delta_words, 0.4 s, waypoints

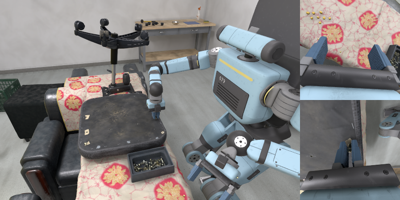R 30 661 875, 0 100 0, 97 0 26, 11. L 163 526 331, -62 64 -45, -59 0 81, 94. Camera 753, 0 54 84, 100 0 0

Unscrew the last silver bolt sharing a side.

R ccw 44 close 11 L right 0 open 1
